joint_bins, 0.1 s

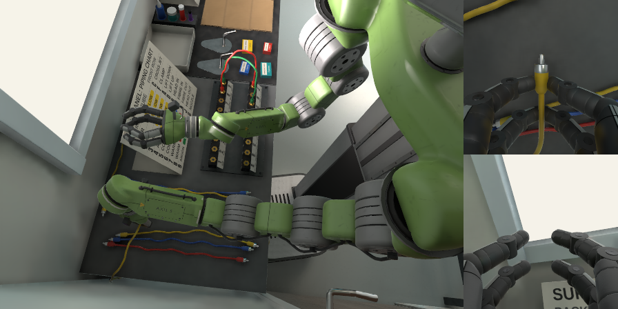R joints -17 -34 46 102 121 32 -41, 588 -138 1112, 99 -7 9, -5 -98 -21, 22, tips 19 -19 147, 18 19 147, -18 19 147, -18 -19 147. L joints -16 32 21 47 40 -124 34, 617 53 848, 2 5 -100, -91 42 0, 6, tips 19 11 145, 18 -11 145, -18 -3 145, -18 5 146. Torso joints 710. Base. Camera 379 247 1776, -7 -38 -92, -99 12 3

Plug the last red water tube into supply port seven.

128 128 128 128 128 128 128 45 128 128 128 128 128 128 128 128 128 128 128 128 128 128 128 128 128 128 128 0 128 128 128 128 128 128 128 128 128 128 128 128 128 128 128 128
